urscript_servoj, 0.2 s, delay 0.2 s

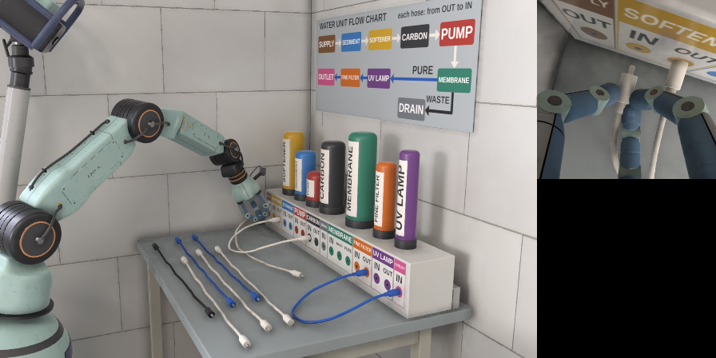R joints -28 37 69 -23 37 144, 648 307 57, 49 9 -87, -16 -97 -19, 6, tips 0 -15 145, 6 8 144, -5 8 142. Torso joints 128. Base. Camera 4 -1270 523, 39 90 -20, 92 -39 0
servoj([-0.4952, 0.6521, 1.2019, -0.4093, 0.6376, 2.5168])
rq_move(243)
set_thumb([0.000, -0.015, 0.145])
set_index([0.006, 0.008, 0.144])
set_middle([-0.005, 0.008, 0.142])
set_torso([0.128])
set_base([0.000, 0.000, 0.0000])

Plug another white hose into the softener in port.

servoj([-0.4847, 0.6934, 1.1252, -0.3881, 0.6647, 2.4980])
rq_move(226)
set_thumb([0.000, 0.009, 0.131])
set_index([-0.018, -0.010, 0.122])
set_middle([0.015, -0.009, 0.124])
set_base([0.000, 0.000, -0.0001])
